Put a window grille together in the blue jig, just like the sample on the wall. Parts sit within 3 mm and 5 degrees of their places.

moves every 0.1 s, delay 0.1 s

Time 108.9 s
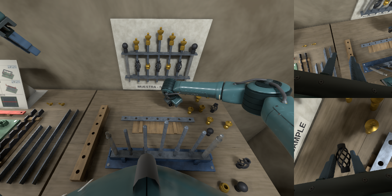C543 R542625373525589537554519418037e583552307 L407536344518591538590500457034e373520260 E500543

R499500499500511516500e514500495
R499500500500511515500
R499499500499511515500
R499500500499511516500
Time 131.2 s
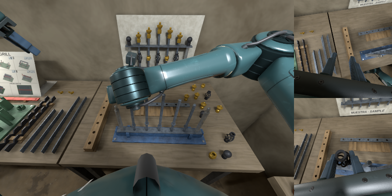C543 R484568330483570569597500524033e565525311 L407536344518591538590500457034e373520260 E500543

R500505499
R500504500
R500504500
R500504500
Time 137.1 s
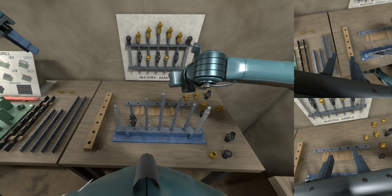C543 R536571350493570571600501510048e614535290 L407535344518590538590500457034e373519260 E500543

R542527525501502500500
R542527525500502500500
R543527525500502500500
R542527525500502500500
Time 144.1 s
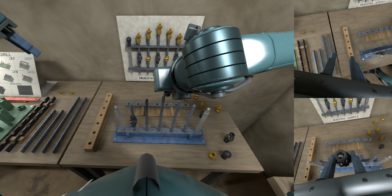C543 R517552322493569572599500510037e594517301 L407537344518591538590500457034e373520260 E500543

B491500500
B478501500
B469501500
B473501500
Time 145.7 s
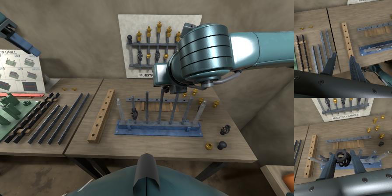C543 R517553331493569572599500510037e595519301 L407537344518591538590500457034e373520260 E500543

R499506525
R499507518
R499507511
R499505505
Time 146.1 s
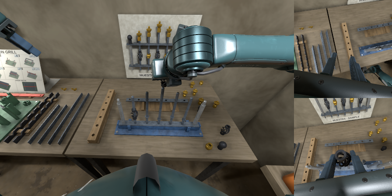C543 R516556339493569572599500510037e595523302 L407537344518591538590500457034e373520260 E500543

hold
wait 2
R500501500
R500503499
R500504499
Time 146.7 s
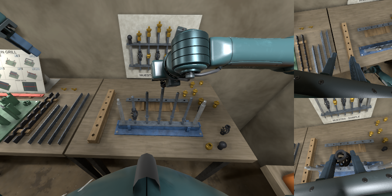C543 R516557340493569572599500510037e595523302 L407537344518591538590500457034e373520260 E500543

R500504499
R500505500
R500505500
R500504500
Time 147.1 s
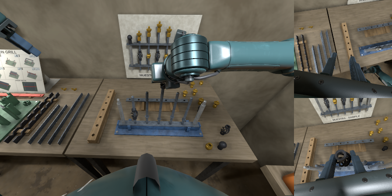C543 R516558340493569572599500510037e595524302 L407537344518591538590500457034e373520260 E500543

R500504500
R500503500
hold
R500500499
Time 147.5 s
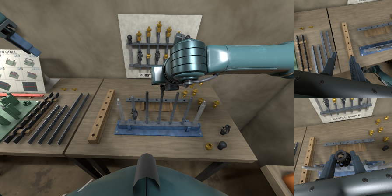C543 R516560340493569572599500510037e595525303 L407537344518591538590500457034e373520260 E500543

hold
R500500500
R500505500
R500513500
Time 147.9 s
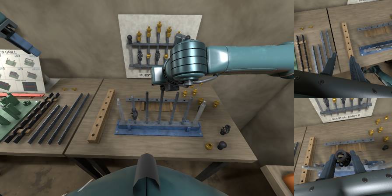C543 R516560340493569572599500510037e595525303 L407537344518591538590500457034e373520260 E500543

R500524500e501508501
R500534500
R500540500
R500543500
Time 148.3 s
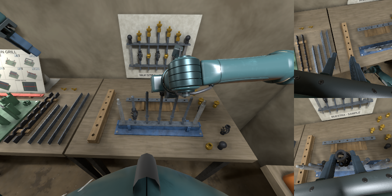C543 R516571340493569572599500510037e595531304 L407537344518591538590500457034e373519260 E500543

R500544500
R500545500
R500544500e496522501
R501543500
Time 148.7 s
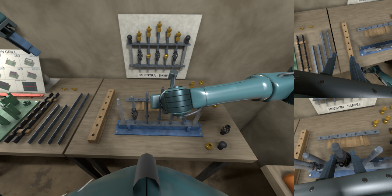C543 R516590340493569572599500510037e594542304 L407537344518590538590500457034e373519260 E500543

R500538500
R500530500
R500521500
R500515500
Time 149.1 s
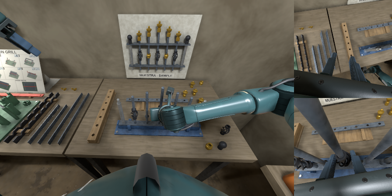C543 R516605340493569572599500510037e593550304 L407537344518591538590500457034e373519260 E500543

R500510499
R500504500
hold
hold
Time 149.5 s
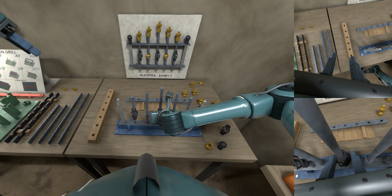C543 R516608340492569572599501510037e592551304 L407537344518590538590500457034e373520260 E500543

R500500500500500500500
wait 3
R500500501500500500511
hold
R500500500
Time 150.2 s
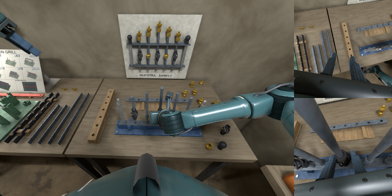C543 R516608340492569572599500510046e592551304 L406537344518591538590500457034e373520260 E500543

hold
hold
R501499494
R503498486
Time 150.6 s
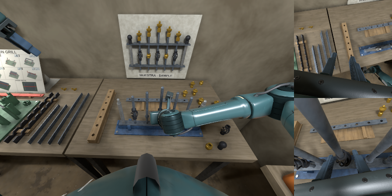C543 R516608340492569572599500510048e592551303 L407537344518591538590500457034e373520260 E500543

R503490479
R503480476
R501466482e503483502
R501456492499500499500e501474503
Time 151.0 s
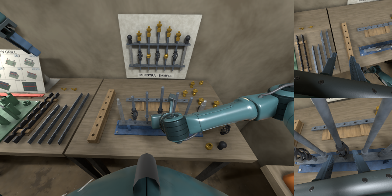C543 R517602331492569572599501510048e594549303 L407537344518590538590500457034e373520260 E500543

R500450499e501468503
R499449501
R499449501
R500449501
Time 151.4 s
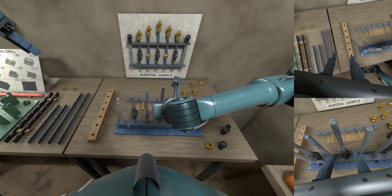C543 R517580330492569572599500511048e595535304 L407536344518591538590500457034e373519260 E500543

R500450500
R499450500e500469497
R499455501
R499463501
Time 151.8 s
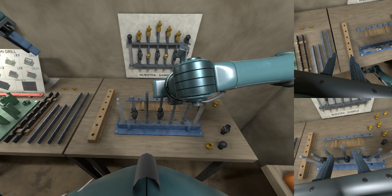C543 R517559330493569572599500511048e595524302 L407537344518590538590500457034e373519260 E500543

R500473500
R500481500
R500490500
hold
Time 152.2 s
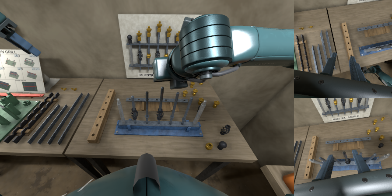C543 R517549330493569572599500511048e594520302 L407537344518591538590500457034e373520260 E500543

hold
hold
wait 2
B494496500
B481489500
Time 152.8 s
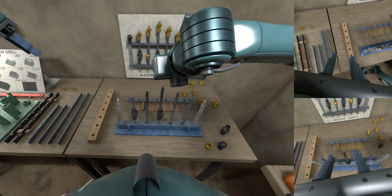C543 R517549330493569572599500511048e595520301 L407537344518591538590500457034e373519259 E500543

B467481500
B459476499
B460475499
B468480500
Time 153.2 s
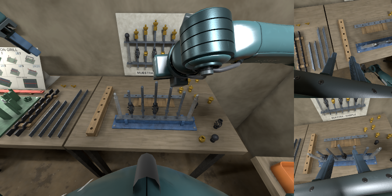C543 R517549330493569572599500511048e595520300 L407537344518590538590500457034e374520259 E500543

B482489500
hold
hold
hold
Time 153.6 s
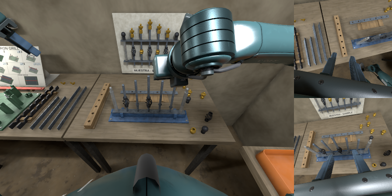C543 R517549330493569572599500511048e594520302 L407537344518590539590500457034e373520260 E500543

hold
hold
hold
hold
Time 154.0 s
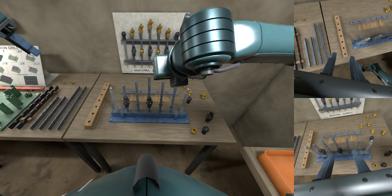C543 R517549330493569572599500510048e594520302 L406537344518590538590500457034e373520260 E500543

hold
R501501500
R504507500500503501500
R508515499500506501500
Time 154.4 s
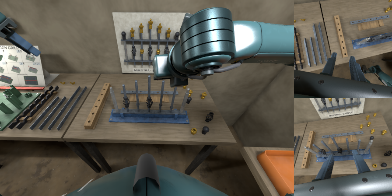C543 R517549330493569572599500510048e595520302 L407537344518590538590500457034e373520260 E500543

R515526499501510500500
R520536498501513500500
R524543498500515500500e503510500
R526547497500516500500e502508500
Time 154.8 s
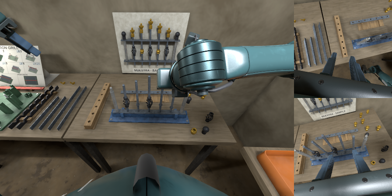C543 R524561330504569573600501494048e596526302 L407537344518591538590500457034e373519260 E500543

R527548497500517500500e500506501
R527550497500517500500e497505502
R527550497500517500500e495506503
R527548497499517499500e492506505
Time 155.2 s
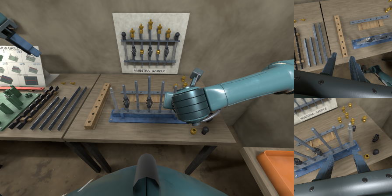C543 R535582328521569570595501470048e595528303 L406537344518591538590500457034e373520260 E500543

R527548496499518500500e493514505
R527549496500518500500
R527550495500517500500
R526547496500516500500
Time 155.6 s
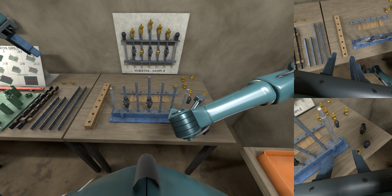C543 R547604327538569561585500447048e594539304 L407538344518591538590500457034e373520260 E500543

R523542496500514500500
R519536496500512500500e499522498
R513527497499509500500
R508517498499506500500
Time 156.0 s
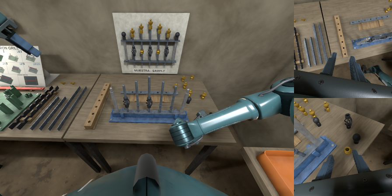C543 R556620325550569552572500431048e594548303 L406537344518591538590500457034e373520260 E500543

R504508499500503500500
hold
hold
hold
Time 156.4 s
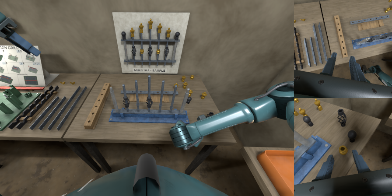C543 R557623325552569550570500428048e594549303 L407537344518590538590500457034e373519260 E500543

hold
hold
R500499501
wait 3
R504505504500500500503
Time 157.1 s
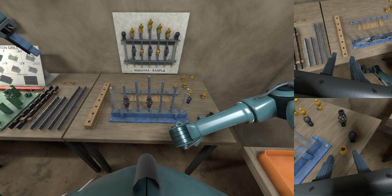C543 R557623325552569550570500428048e594549303 L407537344518591538590500457034e373519260 E500543

R508510508
R511514510
R511515510
R510515509
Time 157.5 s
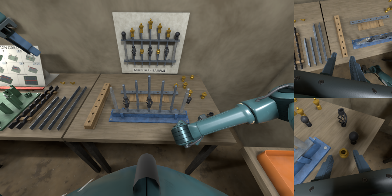C543 R561628329552569550570500428051e596551302 L407537344518591538590500457034e373520260 E500543

R507514507
R505512505
R504510504
hold
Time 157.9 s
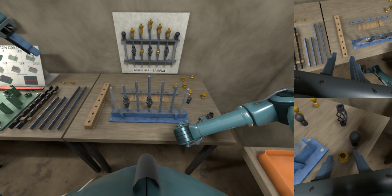C543 R564633332552569550570500428051e596553301 L407537344518590538590500457034e373519260 E500543

R501502500
R500500500
hold
R500500500500500500460
R500500500500500500460
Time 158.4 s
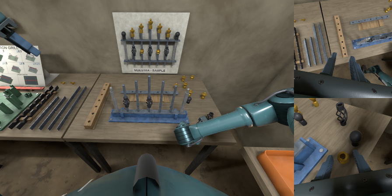C543 R564634332552569550570500428048e597553301 L407537344518591538590500457034e373519260 E500543

R500500500500500500460
R500500500500500500461
hold
hold
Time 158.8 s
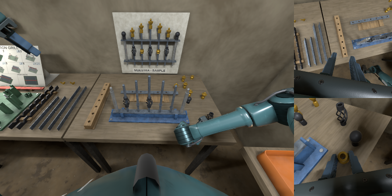C543 R564634332552569550570500428030e597553301 L407537344518591538590500457034e373519260 E500543

R500498500
R500491500
R499482501e503487501
R492471502500499500500e501482503
R484464504500496500500e497479505
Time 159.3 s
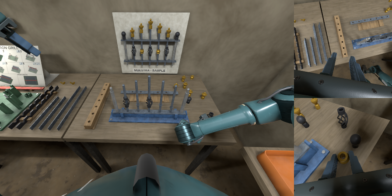C543 R563627332551570551570500429030e597549301 L407537344518591538590500457034e373520260 E500543

R472462506500493500500
R462464508500491500500
R457466509500490500500
R456466510500489500500
